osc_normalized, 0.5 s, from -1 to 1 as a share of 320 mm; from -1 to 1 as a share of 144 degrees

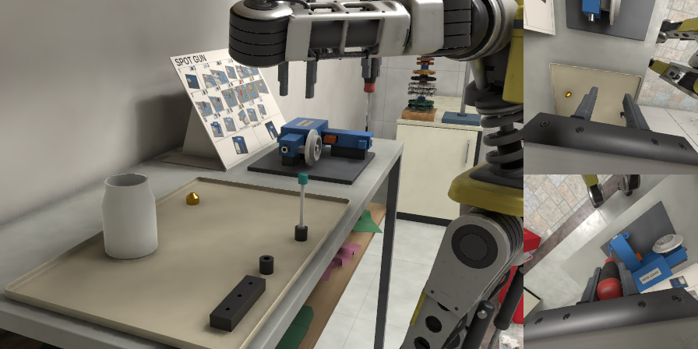R 366 -108 227, -3 0 -100, 8 100 0, 29. L 329 231 223, 0 0 -100, -97 -26 0, 46. Base. Camera -328 1050 391, 64 -70 -31, -74 -68 1

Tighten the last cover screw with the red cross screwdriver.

[0.000, 0.000, -0.028, 0.001, -0.001, 0.034, 0.66, 0.000, 0.000, 0.000, 0.000, 0.000, 0.000, 0.17, 0.000, 0.000, 0.000]
